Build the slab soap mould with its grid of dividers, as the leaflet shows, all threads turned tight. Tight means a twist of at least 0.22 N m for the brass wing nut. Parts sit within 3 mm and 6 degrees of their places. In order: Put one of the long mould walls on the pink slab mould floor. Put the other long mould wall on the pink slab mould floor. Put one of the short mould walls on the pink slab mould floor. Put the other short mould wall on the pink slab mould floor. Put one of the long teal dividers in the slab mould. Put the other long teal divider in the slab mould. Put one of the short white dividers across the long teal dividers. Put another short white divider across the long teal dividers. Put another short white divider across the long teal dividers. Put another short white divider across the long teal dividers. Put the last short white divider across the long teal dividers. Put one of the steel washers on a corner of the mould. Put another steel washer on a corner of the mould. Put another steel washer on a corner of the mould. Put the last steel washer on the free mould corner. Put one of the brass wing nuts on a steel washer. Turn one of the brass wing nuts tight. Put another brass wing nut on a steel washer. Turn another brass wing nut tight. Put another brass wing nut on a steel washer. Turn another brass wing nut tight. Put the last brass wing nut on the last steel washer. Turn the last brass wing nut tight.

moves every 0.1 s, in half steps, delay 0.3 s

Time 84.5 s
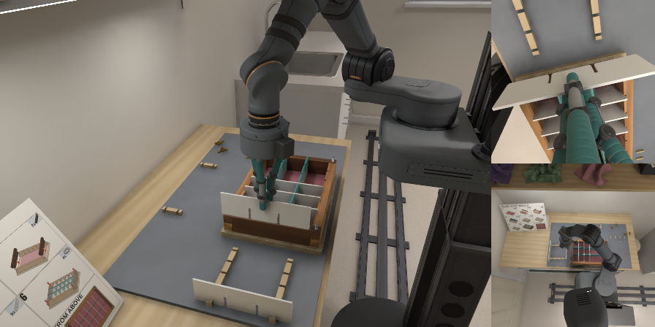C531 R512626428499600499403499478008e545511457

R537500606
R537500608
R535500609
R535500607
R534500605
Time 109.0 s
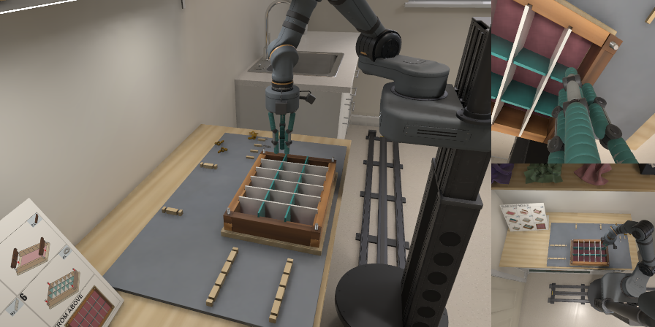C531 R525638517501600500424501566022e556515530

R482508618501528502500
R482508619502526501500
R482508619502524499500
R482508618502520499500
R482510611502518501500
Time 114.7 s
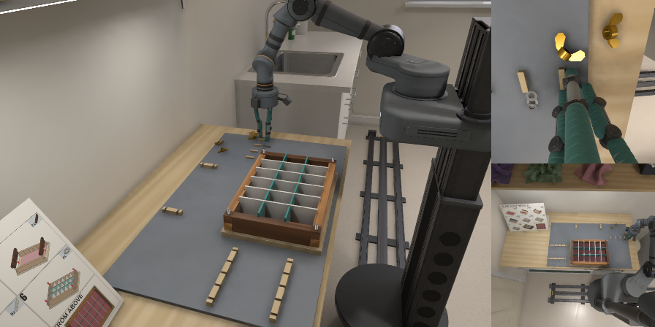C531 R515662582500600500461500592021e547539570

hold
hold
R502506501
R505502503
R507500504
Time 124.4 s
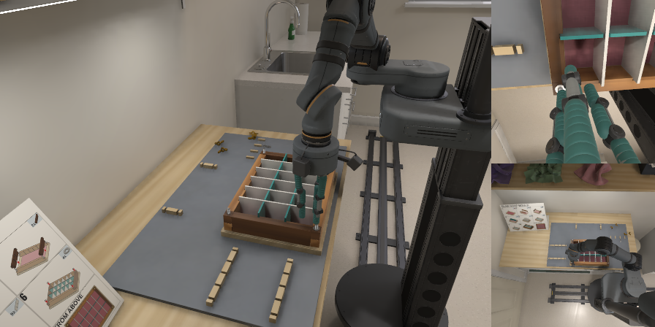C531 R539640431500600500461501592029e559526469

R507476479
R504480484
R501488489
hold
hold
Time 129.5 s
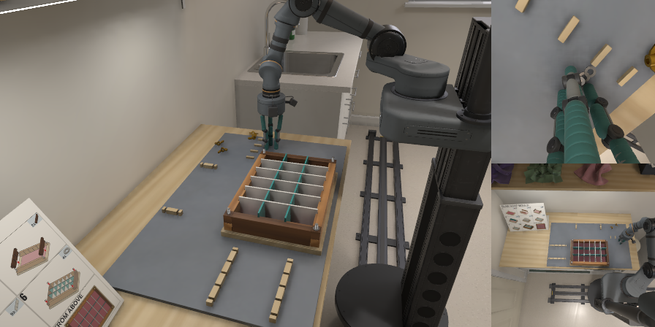C531 R520662563500600500411500545020e546535559

R500452500
R498426492
R496416480
R488424449
R479442419
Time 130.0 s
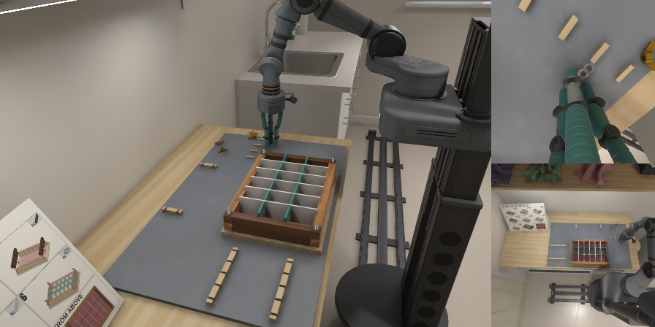C531 R520655563499600500411500545019e549527558

R472468396
R470488386
R469496384
R470496382
R471496384
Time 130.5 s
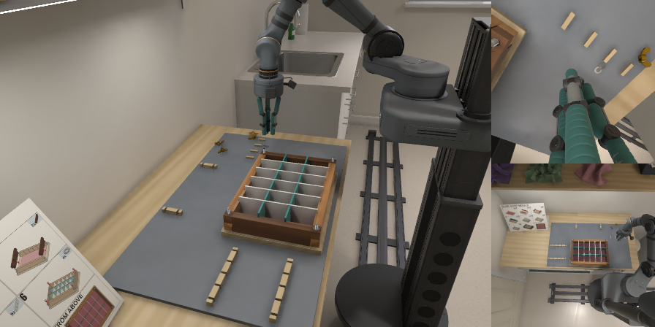C531 R515640544500600500411499545019e550518542

R471496384
R468496382
R469496384
R469496384
R471496384e484524428
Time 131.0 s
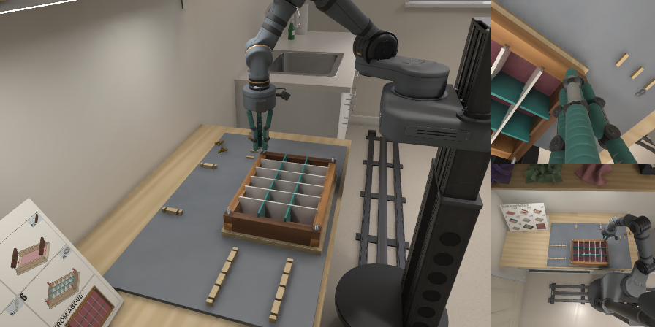C531 R507639512500600500411500545019e544520521

R471496384
R469496384
R469496384
R469496384
R469496384
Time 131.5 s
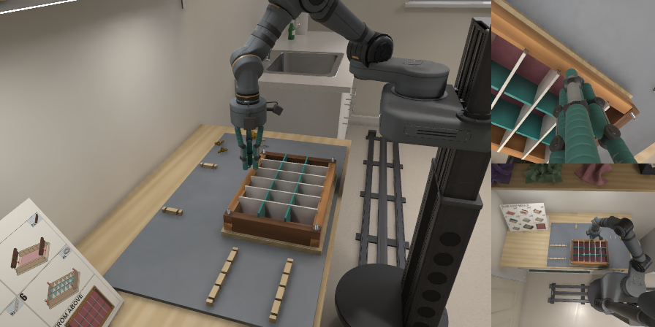C531 R499637481500600500411500545019e539526500

R470496388
R473496399
R478498417
R487510446
R493522475
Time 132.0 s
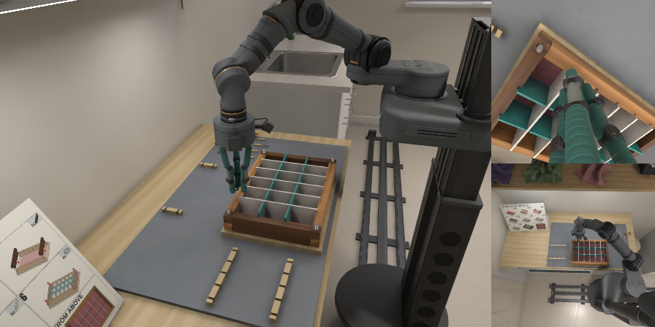C531 R492636449501600500411501545019e534536478

R496518493
hold
hold
hold
hold
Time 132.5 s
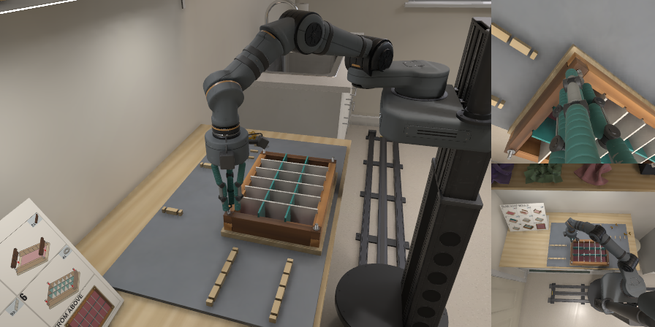C531 R489639439500600500411500545019e532541472

R499504502
R497506505
R497510505
R499512502
R500510500
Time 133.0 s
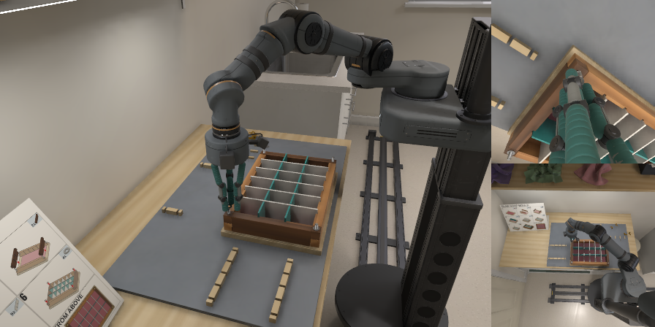C531 R489640440500600500411500545019e532542473

hold
hold
hold
R500502500
R500508500
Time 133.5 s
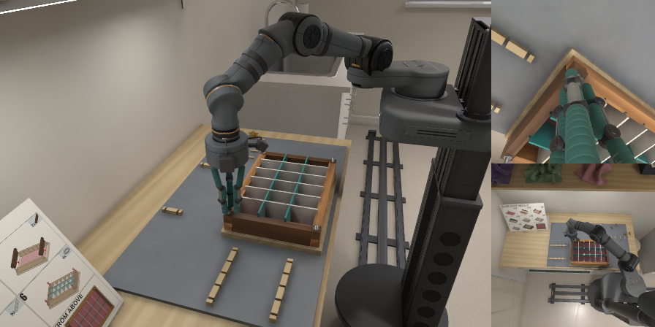C531 R489642440500600500411500545019e532543473

R500514500
R500516500500500500510
R500512500
hold
hold
R500494500
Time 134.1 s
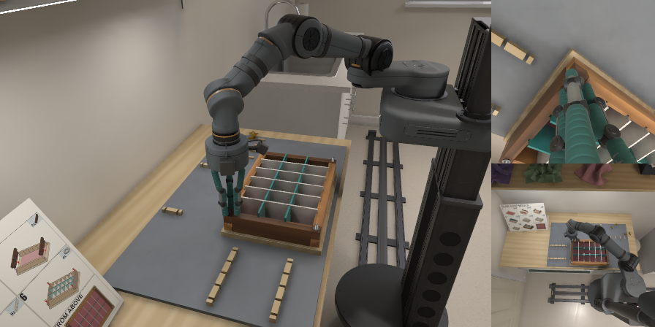C531 R489645440500600500411500545023e531544472

R500466500
R501436504
R507430525
R512442551
R517472580
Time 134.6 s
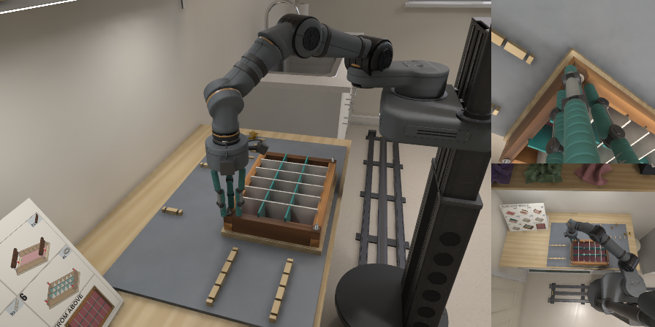C531 R489640440500600500411500545029e532540473

R521500602
R526512611
R526512611e514476579
R525510609e514482577
R526512611
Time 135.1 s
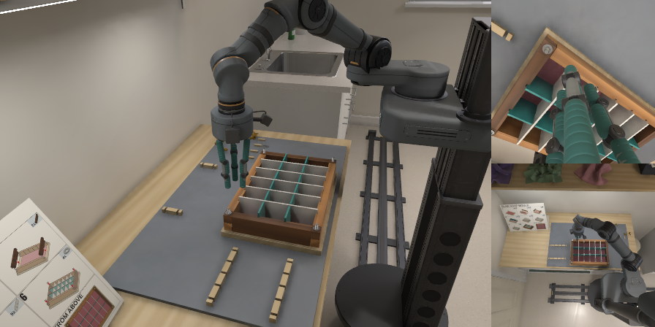C531 R493631459499600500411499545029e537527490

R526512611
R526512611
R526510611
R525510609
R524512612
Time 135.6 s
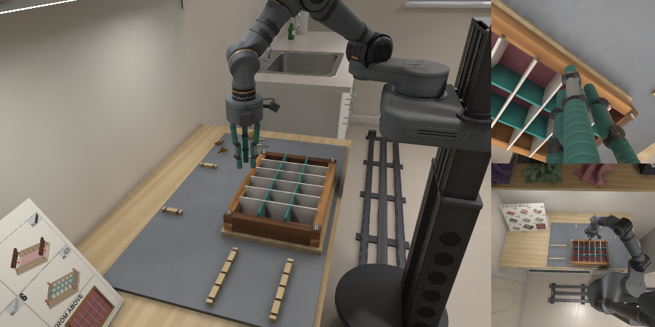C531 R499634489499600500411499545029e542522511

R523512610
R525512609
R526512611
R525512609
R526512611
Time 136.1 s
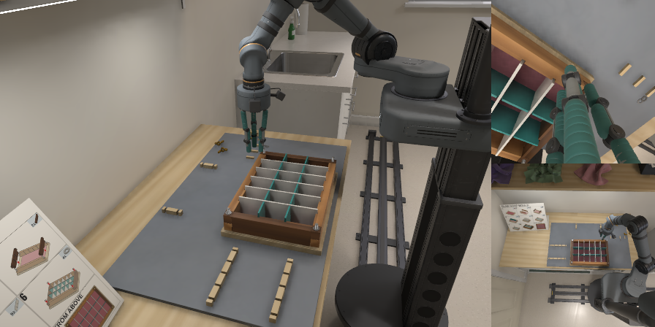C531 R506637519499600499411500545029e545519530

R525510609
R523512610
R522516600
R518524586
R512540555
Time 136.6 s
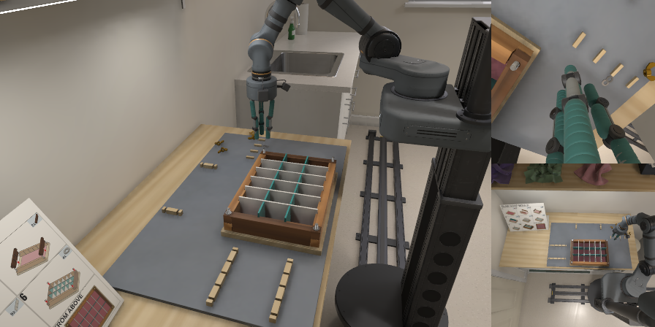C531 R512640549500600499411500545029e550520549

R505554526
R500552508
R499540502
R500520500
hold
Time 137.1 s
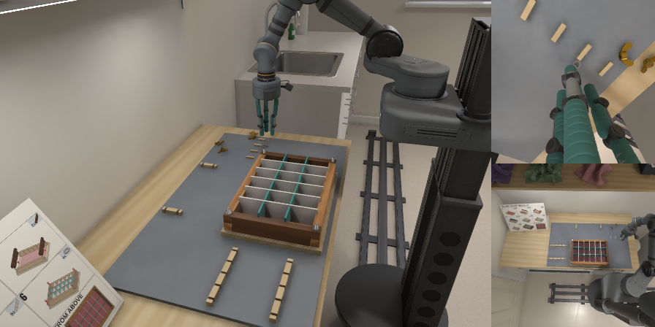C531 R516651565500600499411500545029e547528559

R499500498
hold
R500504500
R500520500e499518502
R502536499
